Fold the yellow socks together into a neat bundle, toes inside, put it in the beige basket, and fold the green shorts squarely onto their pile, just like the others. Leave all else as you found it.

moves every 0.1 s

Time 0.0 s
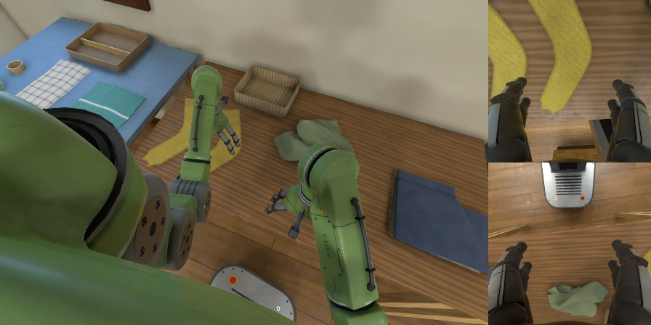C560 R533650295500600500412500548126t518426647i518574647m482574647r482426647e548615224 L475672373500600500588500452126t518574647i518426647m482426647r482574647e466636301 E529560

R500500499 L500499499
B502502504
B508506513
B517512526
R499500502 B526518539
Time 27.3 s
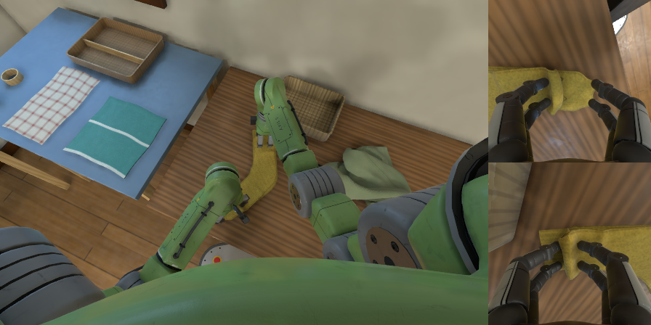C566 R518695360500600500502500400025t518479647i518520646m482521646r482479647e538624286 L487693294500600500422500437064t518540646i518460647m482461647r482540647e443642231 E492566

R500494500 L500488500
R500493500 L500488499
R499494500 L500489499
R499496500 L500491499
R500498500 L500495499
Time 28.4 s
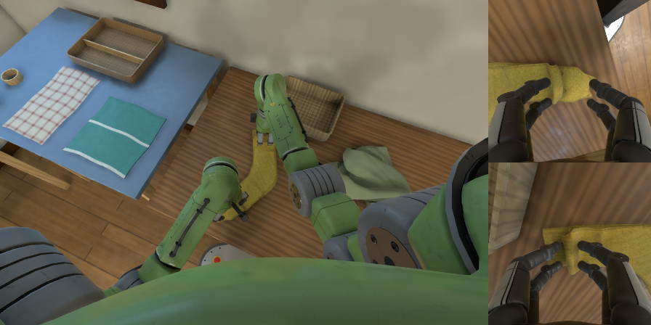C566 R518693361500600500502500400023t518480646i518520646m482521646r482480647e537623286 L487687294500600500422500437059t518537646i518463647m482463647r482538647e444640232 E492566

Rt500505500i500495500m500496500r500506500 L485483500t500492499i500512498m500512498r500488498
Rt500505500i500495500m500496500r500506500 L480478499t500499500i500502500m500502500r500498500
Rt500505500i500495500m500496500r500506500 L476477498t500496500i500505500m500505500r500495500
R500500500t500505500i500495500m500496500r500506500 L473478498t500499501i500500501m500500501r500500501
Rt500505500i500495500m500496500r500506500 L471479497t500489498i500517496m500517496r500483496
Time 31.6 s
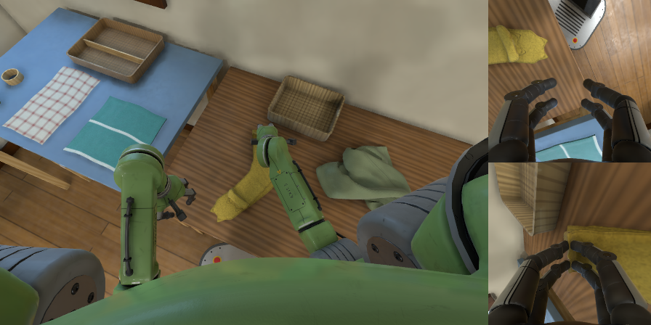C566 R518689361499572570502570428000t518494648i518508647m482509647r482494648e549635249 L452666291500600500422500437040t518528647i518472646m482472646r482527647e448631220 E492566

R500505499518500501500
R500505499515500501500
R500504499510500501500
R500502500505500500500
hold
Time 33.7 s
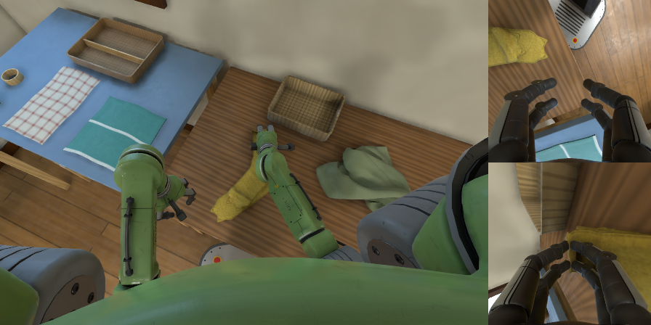C566 R517690364498558582501582442000t518494648i518508647m482509647r482494648e550637245 L452666291500600500422500437040t518528647i518472646m482472646r482527647e448631219 E492566

Rt500489498i500508498m500507498r500490497
Rt500482498i500518499m500516499r500481498
Rt500480499i500521500m500519500r500479499
Rt500488500i500515501m500514501r500484501
Ri500506501m500505501r500494501
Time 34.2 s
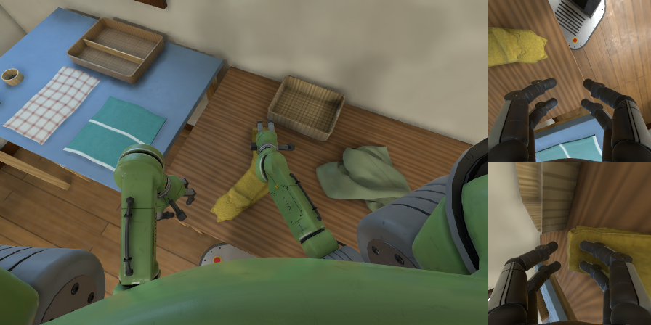C566 R517690364498558582501582442035t518474646i518525646m482525646r482475646e551637245 L452666291500600500422500437040t518528647i518472646m482472646r482527647e448631219 E492566

Rt500501501i500500501
Rm500499500r500501500
R500498500i500499500
hold
R501497499
R501497498
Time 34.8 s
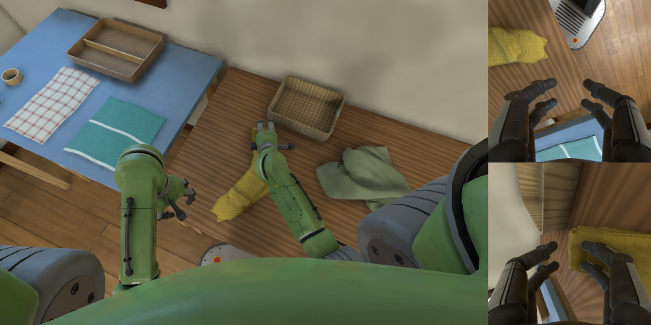C566 R517689364498558582501582442034t518475647i518525647m482525646r482474646e551637245 L452666291500600500422500437040t518528647i518472646m482472646r482527647e448631219 E492566

R500496497
R500495494
R500493492
R500491490499501501500
R500490489496502503500
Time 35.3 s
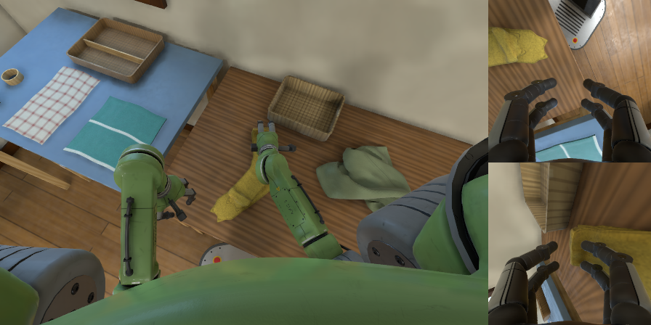C566 R518686361498558581500581442034t518475647i518525647m482525646r482474646e552636242 L452666291500600500422500437040t518528647i518472646m482472646r482527647e448631219 E492566

R501489488493503504500
R501486487492504505500
R500484485492504505500
R500483484492504504500
R500486487493503503500
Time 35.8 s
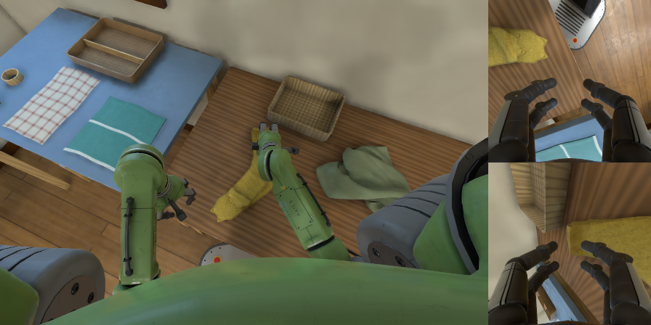C566 R518679353498568573489572432034t518475647i518525647m482525646r482474646e554633239 L452666291500600500422500437040t518528647i518472646m482472646r482527647e448631219 E492566

R500493493
hold
hold
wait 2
R500500500
R501500500
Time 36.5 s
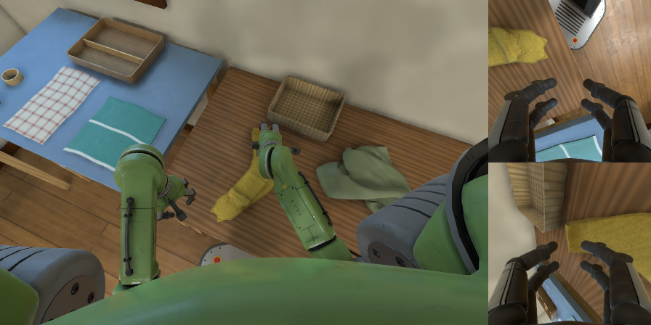C566 R518678352498571571488570430034t518475647i518525647m482525646r482474646e554632239 L452666291500600500422500437040t518528647i518472646m482472646r482527647e448631219 E492566

R501500500
hold
R500500500
hold
Rt500497500i500503500m500503500r500498500 L501500500t500498500i500502500m500502500r500499500
R500499501499500500500 L505500501t500496499i500505499m500505499r500494499
R500498502497500500500 L510501502500499500500t500498500i500502500m500502500r500499500
R500497504494499499500i500501500r500499500e497501504 L516502503500498500500e494496503
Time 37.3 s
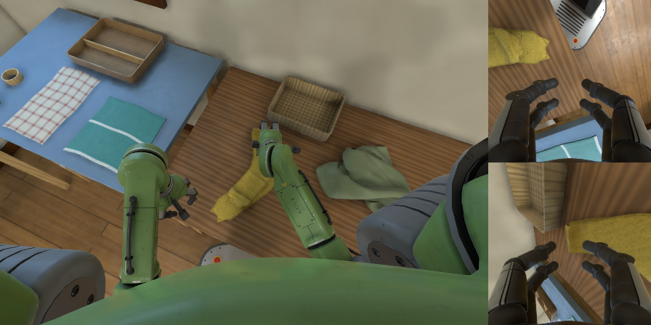C566 R518678352498572569488569428040t518472647i518528647m482528646r482473646e553632240 L454667291500600500422500437034t518525646i518475646m482475646r482524646e447631220 E492566

R500496505492498498500e496502507 L522503504500497500500e493494504
R499495507491497498500 L526505505500497500500r500501500
R499496508490497498500 L528507506501497500500
R499496509489498498500 L528508506501497499500
R500496509489498498500 L528509506500496499500
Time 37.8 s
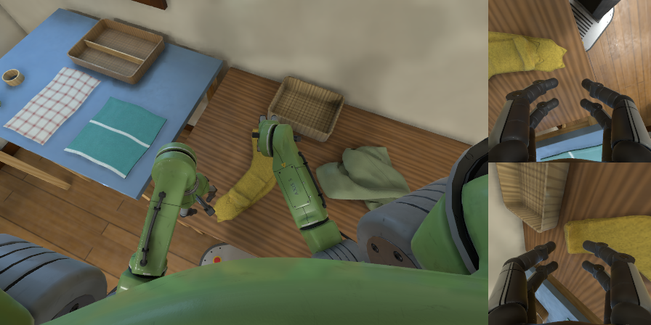C566 R518677356498583556494556418040t518472647i518528647m482528646r482472646e548633249 L467671294499600500426499433035t518526647i518475646m482475646r482526647e444631225 E492566

R500497509489497498500 L527509505500496499500
R500497508489497498500 L527510505500497499500
R500498508490497498500 L525511505500497499500
R500498509490497498500 L525511505500496499500
R500499510489498498500 L524512505501496499500
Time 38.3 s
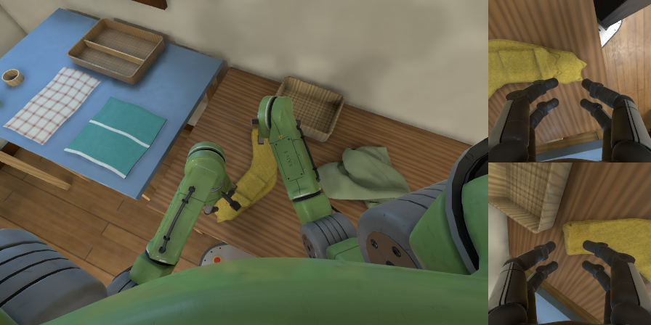C566 R517676359498591541500541409040t518472647i518528647m482528646r482472646e543630263 L480676297500600499430499428035t518526647i518475646m482475646r482526647e445633233 E492566

R500499511488499499500 L524514506501496500500
R500500511487499499500 L525516507500496500500
R501500512487500499500 L525518506500496499500
R501501512487500500500 L519518505501497499500
R501502509487500500500 L513518503501497499500
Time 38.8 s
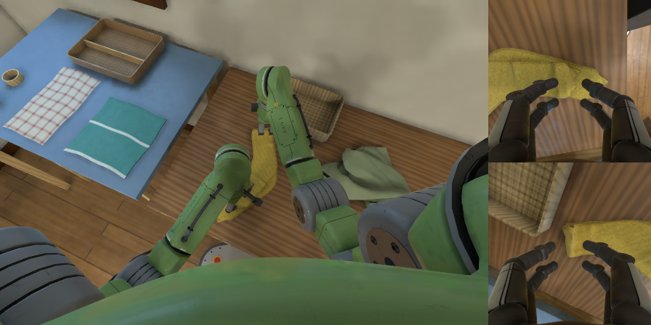C566 R518677366500599517502517401040t518472647i518528647m482528646r482472646e539624281 L493686301499600500436499423035t518526647i518475646m482475646r482526647e449636239 E492566

R500502506490500500500 L506517500
R499503504493500500500 L501516499
R500503502494500500500 L499513499
R500502501495500499500 L500511499
R500502501497500500500 L500509499
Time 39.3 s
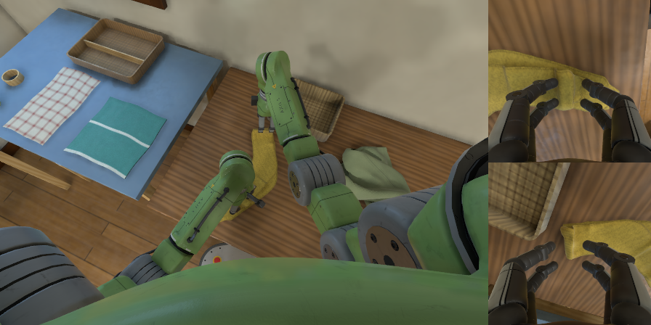C566 R518679368500600503502503400040t518472647i518528647m482528646r482472646e537619292 L495693301500600500437500422035t518526647i518475646m482475646r482526647e449638240 E492566

R500502500498500500500 L500506499
hold
R500500499
hold
hold
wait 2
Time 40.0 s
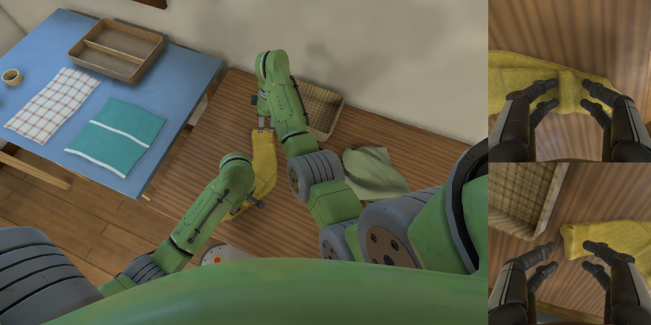C566 R518680368500600500502500400040t518472647i518528647m482528646r482472646e537619293 L495696301500600500437500422035t518526647i518475646m482475646r482526647e449638239 E492566

hold
hold
R499499498
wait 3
Lt500495500i500505500m500505500r500495500
hold
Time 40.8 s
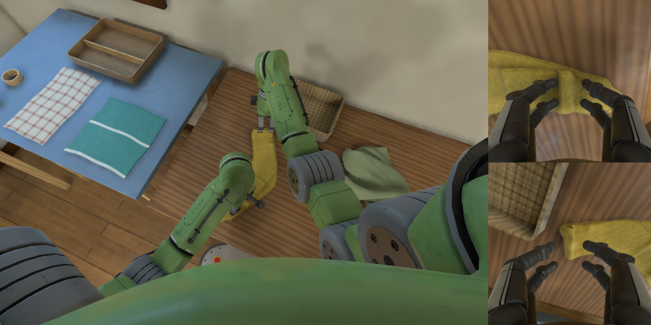C566 R518680368500600500502500400040t518472647i518528647m482528646r482472646e536619293 L495696301500600500437500422034t518525647i518475646m482475646r482525647e449638239 E492566

Lt500495500r500495500
Lt500495500i500505500m500505500r500495500
Lt500495500i500505500m500505500r500495500
Lt500495500r500495500
Lt500495500i500505500m500505500r500495500
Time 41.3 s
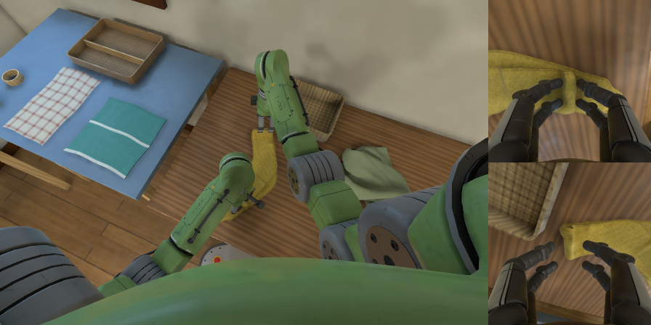C566 R518680368500600500502500400040t518472647i518528647m482528646r482472646e536619293 L495696301500600500437500422018t518516647i518483646m482483646r482518647e449638239 E492566

Lt500495500i500505500m500505500r500495500
Lt500495500i500505500m500505500r500495500
Lt500495500i500505500m500505500r500495500
L501500500t500495500i500505500m500505500r500495500
Lt500495500i500505500m500505500r500495500
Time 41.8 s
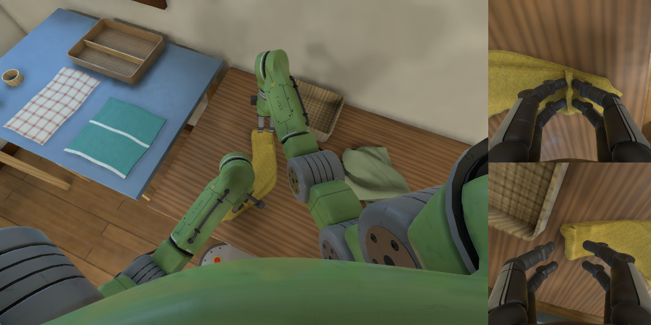C566 R518680368500600500502500400040t518472647i518528647m482528646r482472646e536619293 L495696301500600500437500422004t518509647i518489647m482489647r482511647e449638239 E492566

Lt500495500i500505500m500505500r500495500
Lt500494500i500506500m500506500r500494500
Lt500493499i500507499m500506499r500494499
L500500500t500495499i500508499m500508499r500493499
Li500506498m500507498
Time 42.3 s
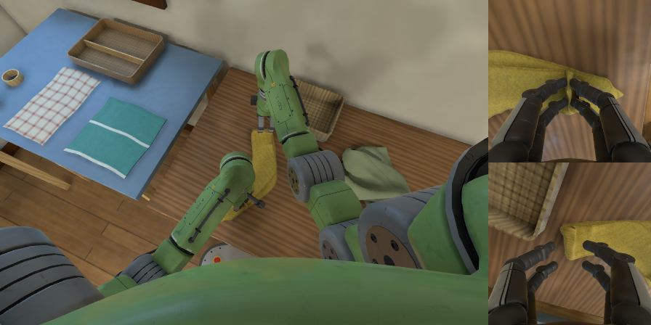C566 R518680368500600500502500400040t518472647i518528647m482528646r482472646e536619293 L495696301500600500437500422001t518507649i518490649m482491648r482508648e449638240 E492566

Lt500485493i500521490m500519491r500481491
Lt500474485i500535479m500533479r500466479
Lt500467478i500543468m500542468r500458468
Lm500542469
Li500543469r500458469
Lt500468479
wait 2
L501498498
L501497495
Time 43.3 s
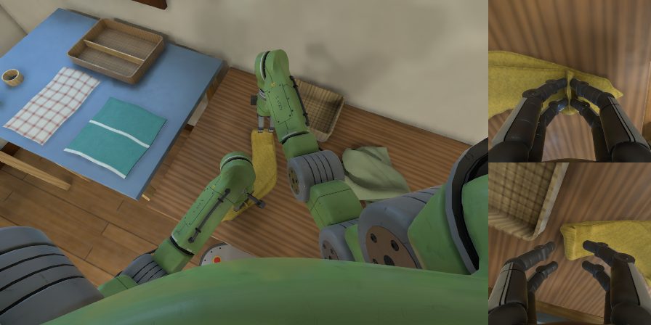C566 R518680368500600500502500400040t518472647i518528647m482528646r482472646e536619293 L496695301500600500437500422000t518506648i518491648m482492648r482507648e449638240 E492566

L501495492500501500500
L500495489500502500500
L498496488500503500500
L496497488500503500500
L495498488500504500500
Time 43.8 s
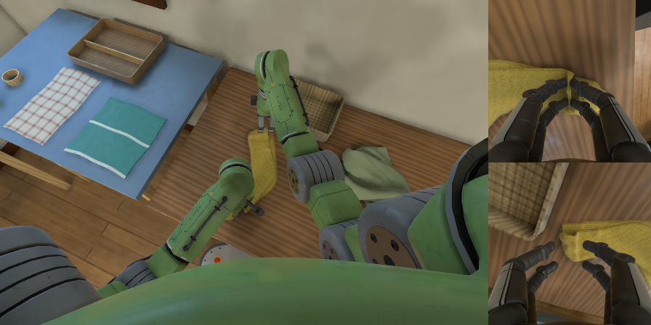C566 R518680368500600500502500400040t518472647i518528647m482528646r482472646e536619293 L495693296500600500434500425000t518506648i518491648m482492648r482507648e447637236 E492566

L496499489500505500500
L496500492499505500500
L496500495499504500500
L496500497500504500500
L495500498500505500500
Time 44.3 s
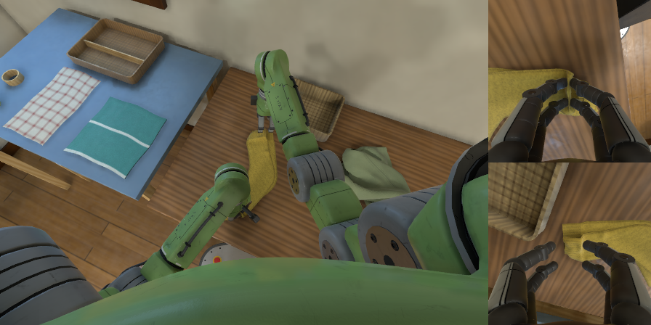C566 R518680368500600500502500400040t518472647i518528647m482528646r482472646e536619293 L492694293500600500428500431000t518506648i518491648m482492648r482507648e444637233 E492566

L494500500500505500500
L493501501500504500500
L493501501500504501500
L493501502500504501500
L494501502500503500500
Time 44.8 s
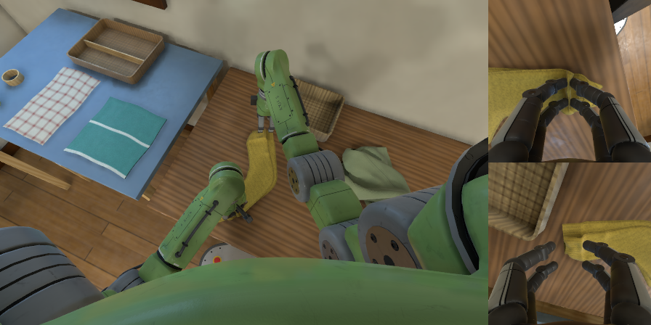C566 R518680368500600500502500400040t518472647i518528647m482528646r482472646e537619293 L489694294500600499423499437000t518506648i518491648m482492648r482507648e444637232 E492566

L495501501501502500500
hold
L499500500500501500500
hold
hold
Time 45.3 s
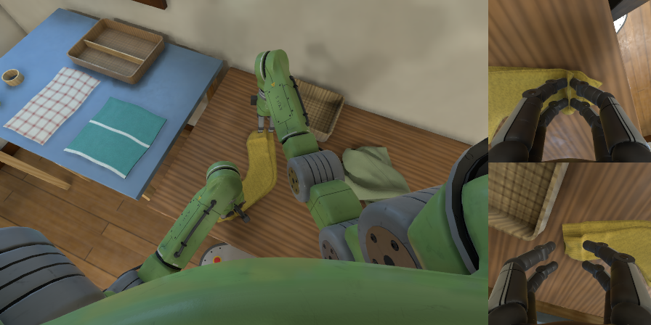C566 R518680368500600500502500400040t518472647i518528647m482528646r482472646e537619293 L488694294500600500422500438000t518506648i518491648m482492648r482507648e444637232 E492566

hold
hold
R500502499t500504500i500496500m500497500r500503500 L500500498t500469480i500542471m500541471r500459471
R499504498t500504499i500495499m500495499r500505499 L499500498t500481488i500529482m500527482r500473482
R499506498t500512496i500483495m500484495r500516495 L498500498t500504496i500502495m500501495r500499495
R498507498t500501500i500499500m500499500r500501500 L498500498t500518498i500485498m500483498r500517498
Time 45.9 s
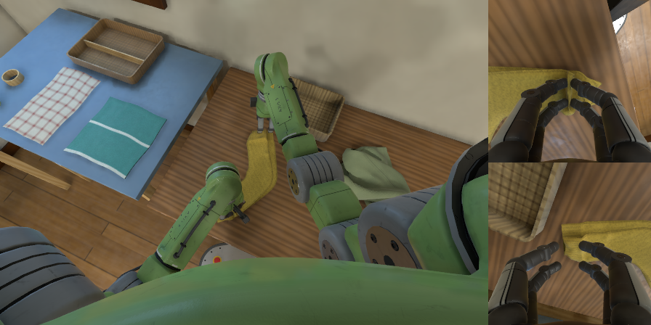C566 R517682368500600500502500400023t518480645i518519644m482519644r482481644e536619293 L487695294500600500422500438001t518509646i518491646m482491646r482508646e443637231 E492566

R498508497t500507499i500491498m500491498r500509498 L498501497t500520499i500481499m500481499r500520499
R499509497t500496502i500507503m500506503r500494503 L498501497t500518501i500480501m500480501r500520501
R499509497 L498500497t500507501i500491501m500491501r500509501
R498509498i500506502 L498500497t500501500i500498500m500498500r500502500
R498509498500500500500 L497500497t500498500m500501500r500499500
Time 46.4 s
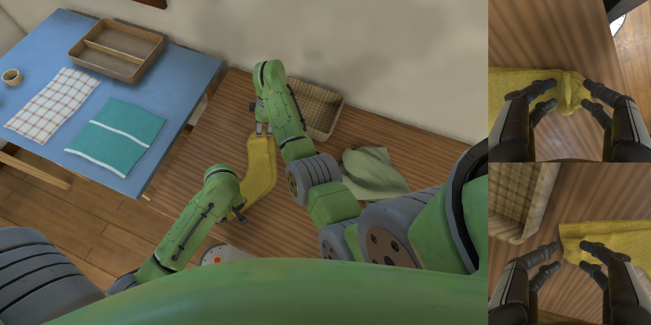C566 R516687367500600500502500400030t518477646i518523647m482523647r482477647e536621292 L486695293500600500422500438039t518527647i518473647m482473646r482527646e442637230 E492566

R499509498499500500500e499496502 L497500497501500499500e499501498
R499510498 L497500497i500501500
R499510497499500500500 L497500497501500499500
R499510497 L498500497501500499500
R499509498499500500500 L498500498501500499500
